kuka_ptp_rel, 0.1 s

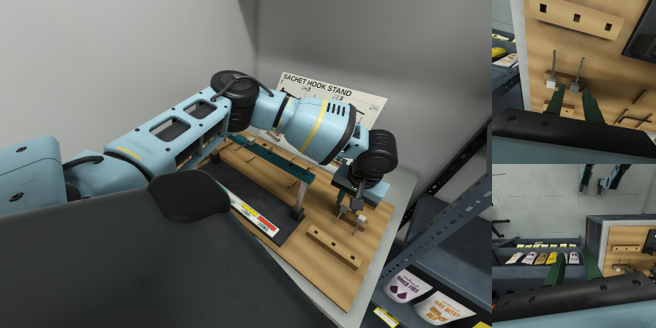R joints 127 41 -83 116 -69 101 -123, 392 -164 1149, 0 0 -100, -34 94 0, 32. L joints 114 28 -107 88 86 -72 69, 563 148 940, 16 2 -99, -14 99 0, 33. Torso joints 463. Base. Head 51 41. Camera 129 65 1388, 47 58 -66, 78 -63 0

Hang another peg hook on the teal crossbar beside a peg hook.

L: PTP_REL {A1 -0.93, A2 -0.33, A3 -0.11, A4 -1.30, A5 -0.44, A6 0.63, A7 -0.73}
